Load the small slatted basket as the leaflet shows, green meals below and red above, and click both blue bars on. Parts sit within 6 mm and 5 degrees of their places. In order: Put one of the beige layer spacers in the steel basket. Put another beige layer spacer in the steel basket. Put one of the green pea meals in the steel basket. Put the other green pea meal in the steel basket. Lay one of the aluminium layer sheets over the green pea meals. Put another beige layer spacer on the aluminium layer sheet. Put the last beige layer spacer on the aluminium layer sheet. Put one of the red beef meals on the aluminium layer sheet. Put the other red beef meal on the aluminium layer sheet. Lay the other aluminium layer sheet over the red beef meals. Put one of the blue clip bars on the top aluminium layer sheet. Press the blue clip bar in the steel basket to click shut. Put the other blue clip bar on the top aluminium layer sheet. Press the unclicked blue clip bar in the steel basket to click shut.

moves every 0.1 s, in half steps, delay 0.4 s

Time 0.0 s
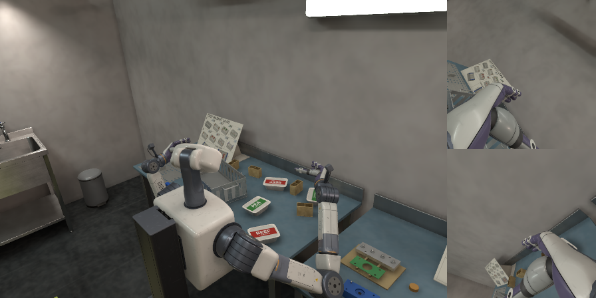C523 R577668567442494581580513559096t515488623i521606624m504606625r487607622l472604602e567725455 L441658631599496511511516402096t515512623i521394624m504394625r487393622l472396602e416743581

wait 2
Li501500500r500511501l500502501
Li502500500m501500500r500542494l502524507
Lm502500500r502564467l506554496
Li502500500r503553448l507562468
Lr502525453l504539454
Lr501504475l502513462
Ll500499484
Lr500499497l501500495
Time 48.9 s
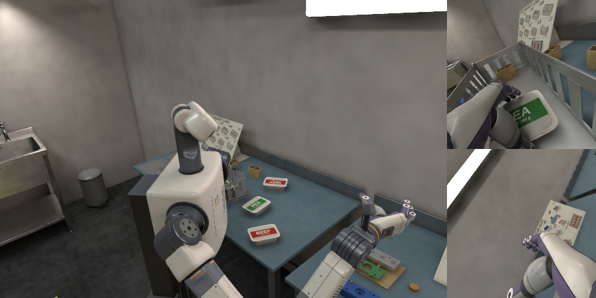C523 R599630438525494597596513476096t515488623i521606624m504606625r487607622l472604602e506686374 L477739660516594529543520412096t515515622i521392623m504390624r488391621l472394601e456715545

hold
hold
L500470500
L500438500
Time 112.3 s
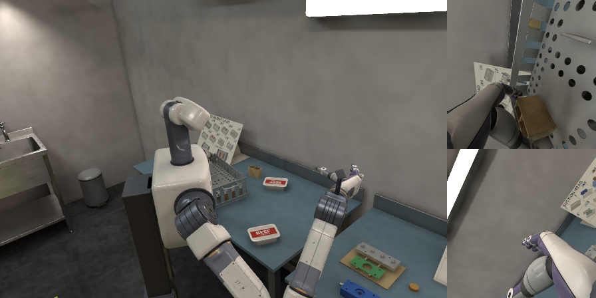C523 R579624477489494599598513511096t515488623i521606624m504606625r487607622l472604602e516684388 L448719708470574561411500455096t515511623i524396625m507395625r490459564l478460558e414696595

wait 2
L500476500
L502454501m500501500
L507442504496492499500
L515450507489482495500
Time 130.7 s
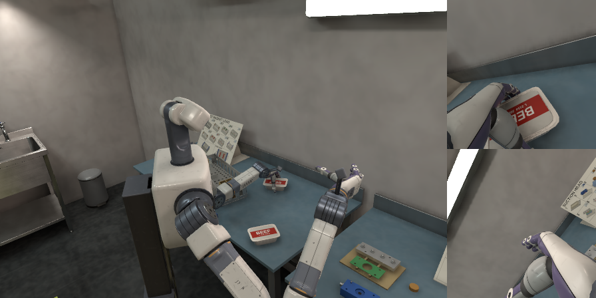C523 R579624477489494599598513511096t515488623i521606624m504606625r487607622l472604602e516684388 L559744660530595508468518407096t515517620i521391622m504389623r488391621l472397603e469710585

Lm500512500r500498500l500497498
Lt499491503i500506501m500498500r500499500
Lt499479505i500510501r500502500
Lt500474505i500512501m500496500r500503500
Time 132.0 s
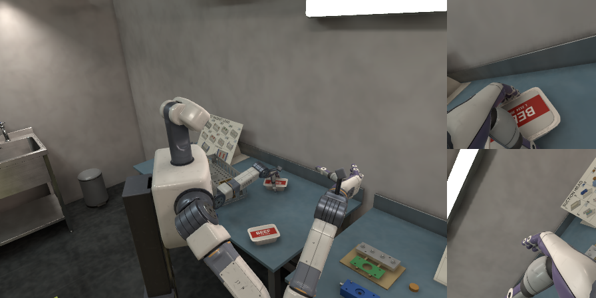C523 R579624477489494599598513511096t515488623i521606624m504606625r487607622l472604602e516684388 L559744660530595508468518407091t516510623i521400625m504408625r487407622l472394601e469710585

L481384500500482500500
L464388501500480500500
L442400505500480500500
L422418508500480500500
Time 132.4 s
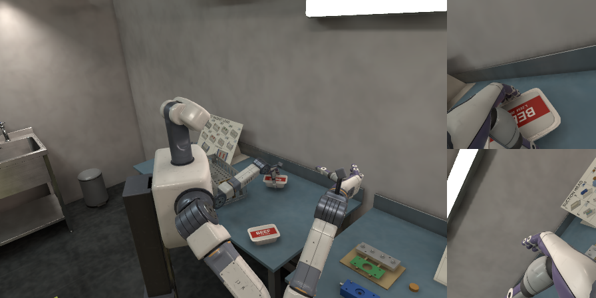C523 R579624477489494599598513511096t515488623i521606624m504606625r487607622l472604602e516684388 L558733660530595509474518405090t516509623i521400625m504408626r487407621l472394601e471709585

L405438509499480502500r501504500
L395456509499480502500e455508505
L388472510499480502500e443510501
L386484511500482500500
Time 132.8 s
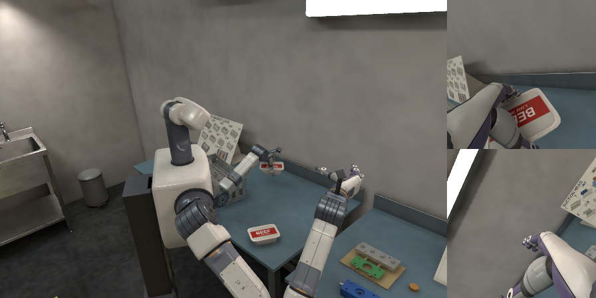C523 R579624477489494599598513511096t515488623i521606624m504606625r487607622l472604602e516684388 L550712661529595514487518403090t515509623i521400625m504408626r487407621l472394601e472708587

L385490515500480500500
L383494519499480502500
L386496524499480502500
L387498528499480502500
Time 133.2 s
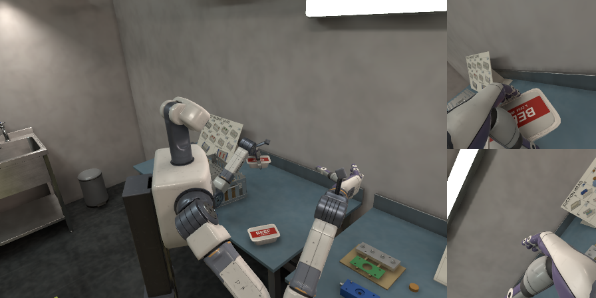C523 R579624477489494599598513511096t515488623i521606624m504606625r487607622l472604602e516684388 L532704663527595517499518402090t515509623i521400625m504408626r488407621l472394601e465710587

L391498536500480500500e454502499
L392500540500480500500e455498503
L394500545500480500500
L395500547499480502500
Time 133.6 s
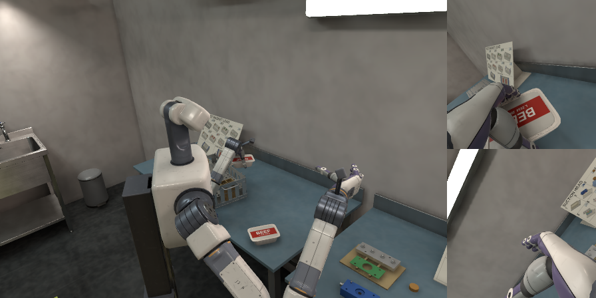C523 R579624477489494599598513511096t515488623i521606624m504606625r487607622l472604602e516684388 L509703666524595520512518402090t515509623i521400625m504408626r488407621l472394601e454712584

L396502554499480502500
L401502555500480500500
L408502553502482501500
L420502549502484501500e478488518
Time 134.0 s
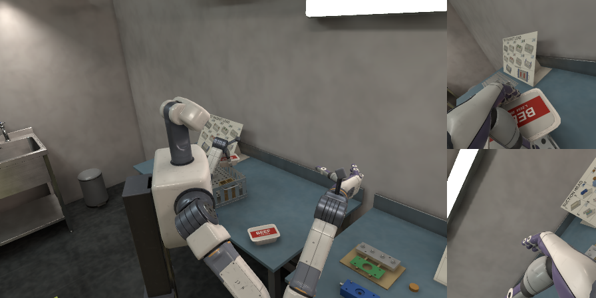C523 R579624477489494599598513511096t515488623i521606624m504606625r487607622l472604602e516684388 L488703674522595523525517405090t515509623i521400625m504408626r488407621l472394601e446712584

L446502534501488502500e483490516
L474500517
hold
L501498498500500500500
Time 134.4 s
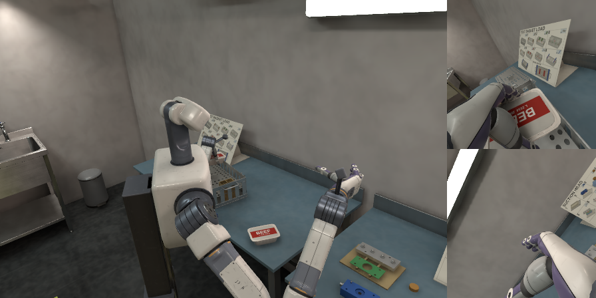C523 R579624477489494599598513511096t515488623i521606624m504606625r487607622l472604602e516684388 L465704686518595525538517409090t515509623i521400625m504408626r488407621l472394601e440710588

L501498498
Lr499504501
L500502500
L500528500501498496500
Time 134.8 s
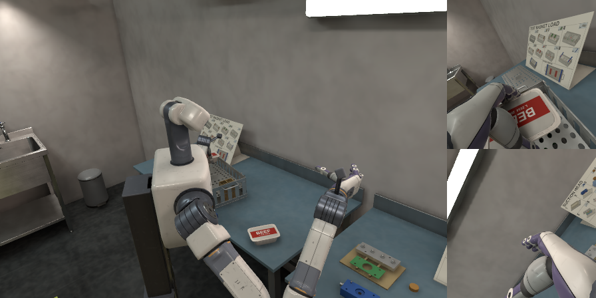C523 R579624477489494599598513511096t515488623i521606624m504606625r487607622l472604602e516684388 L460704690516595526542517411090t515509623i521400625m504408626r488407621l472394601e439709589

L500554500502498494500
L498576499502498494500
L498576499
L499564498
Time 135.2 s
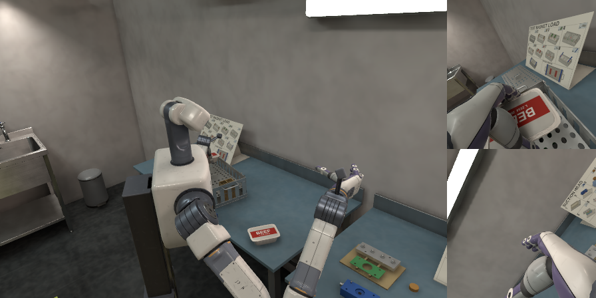C523 R579624477489494599598513511096t515488623i521606624m504606625r487607622l472604602e516684388 L460705690517595526542517411090t515509623i521400625m504408626r487407622l472394601e439709589

L501544498
L500530500
L500528500t499489502i500511502r501503500
L500516500t500496501i500504501m500501500r500501500
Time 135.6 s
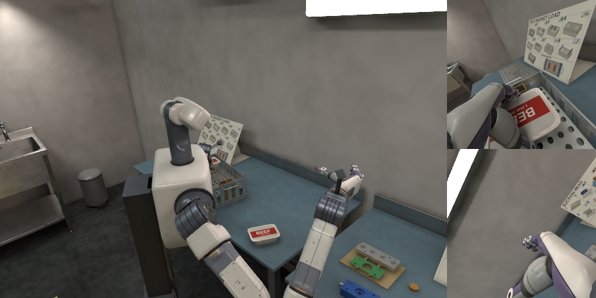C523 R579624477489494599598513511096t515488623i521606624m504606625r487607622l472604602e516684388 L460719690519594527543517411090t515509623i521400625m504408626r487407622l472394601e440713581

Lt500501500i500499500m500499500r500499500l500499499
Lt500503500i500498500m500496500r500496500l500497498
Ll500499499
Li500499500r500498500l500502502
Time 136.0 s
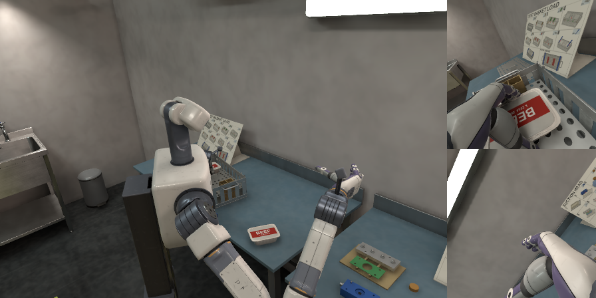C523 R579624477489494599598513511096t515488623i521606624m504606625r487607622l472604602e516684388 L460726690519594527543517411090t515510623i521401625m504408626r487407622l472394601e440714579

Lt500495502i500507502m500503500r500501500l500509506
Lt500487503i500511502m500505499r500502500l500514508
Lt500479505i500515503m500507500r501503500
Lr501504500l500499500
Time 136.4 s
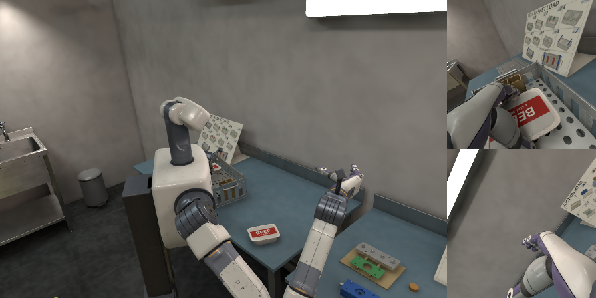C523 R579624477489494599598513511096t515488623i521606624m504606625r487607622l472604602e516684388 L460726690519594528543517412096t515514622i521396624m504405626r487403622l472393599e441714579

Lt499486504i500509502m501504500r500502500l500499500
Lt498496502i500503501m500501500r500501500
Lt499504498i500499500m500499500r500498500
Lt499507498i500497500m500496500r500496500l500499499
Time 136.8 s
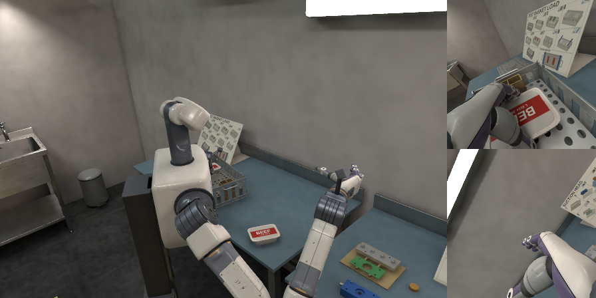C523 R579624477489494599598513511096t515488623i521606624m504606625r487607622l472604602e516684388 L460726690519594528543517412096t517515622i521397625m503405625r487404621l472400605e440714579

Li500497500r500496500l500499500
Ll500498499
Lt499506497i500496498m500491499r500493500l500496498
L501498498t499504498i500497499m500490499r500492499
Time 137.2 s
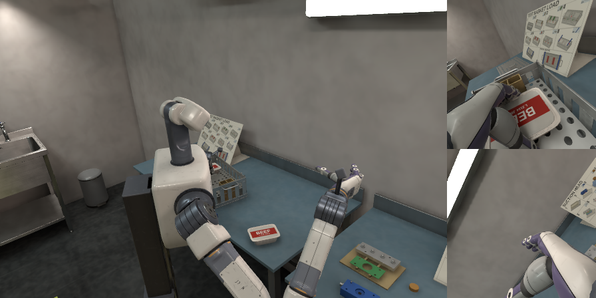C523 R579624477489494599598513511096t515488623i521606624m504606625r487607622l472604602e516684388 L460726690519594527543517411096t517514622i521396625m503405626r487403621l472399604e441714579

L501496498r500492499
L501492498t501503498i500498499
L501490498t500507495i500497498m501496498r500496499l499497498
L501490498t501510494e491498503
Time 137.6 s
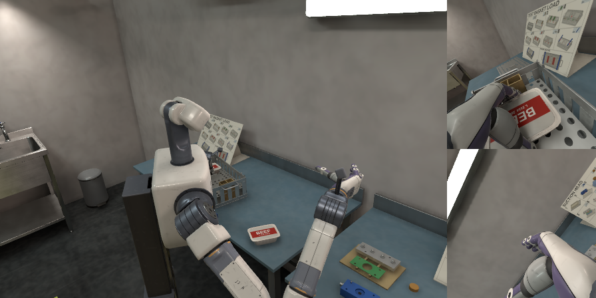C523 R579624477489494599598513511096t515488623i521606624m504606625r487607622l472604602e516684388 L460726690519594528544517412096t516516621i521394624m503398625r487397621l472396602e441714579

L501492498t501512493
Lt496513493
Lt499516491l500499499
Lt497518490
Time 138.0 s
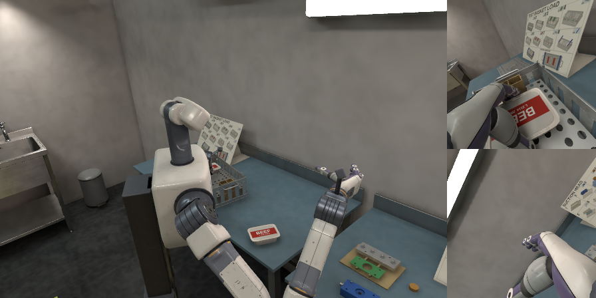C523 R579624477489494599598513511096t515488623i521606624m504606625r487607622l472604602e516684388 L460725690519594528544517412096t516516621i521392623m504391624r487390620l472394601e440714579

Lt499520488
Lt498521487
Lt501519486l500498499
Lt500519487
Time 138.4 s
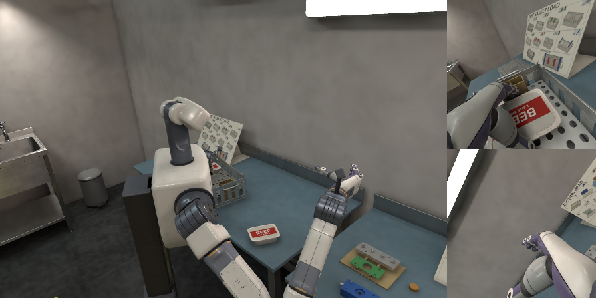C523 R579623477489494599598513511096t515488623i521606624m504606625r487607622l472604602e516684388 L460724690519594528544517412096t515518619i521390622m504389623r487389620l472394601e439713580

L505496491t502519487
Lt502521486l499497498
L505476491t501520486l499498499
L505448491t499518489i500501501m500501501r500502501l499500500
